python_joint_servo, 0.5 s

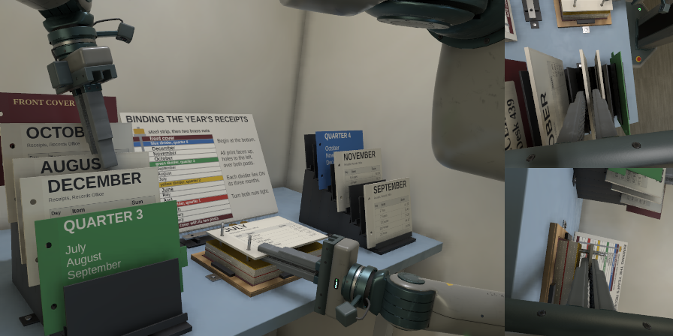R joints -17 5 -52 107 -95 -29 -6, 411 111 62, 93 37 -1, 1 0 100, 4. L joints 94 66 -98 105 -73 87 -43, 504 383 226, -21 -21 -95, -96 -14 24, 14. Torso joints 743. Base. Camera -177 580 383, 80 -57 -21, -56 -82 10
right.servo_j([-0.298, 0.094, -0.910, 1.872, -1.664, -0.514, -0.096])
right.gripper.move(0.004)
left.servo_j([1.634, 1.150, -1.719, 1.825, -1.270, 1.518, -0.752])
left.gripper.move(0.014)
torso.move(0.743)
base.move(0.000, 0.000, 0.000)

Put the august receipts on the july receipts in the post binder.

right.servo_j([-0.297, 0.104, -0.918, 1.872, -1.686, -0.523, -0.071])
right.gripper.move(0.014)
left.servo_j([1.643, 1.145, -1.716, 1.820, -1.268, 1.533, -0.747])
left.gripper.move(0.000)
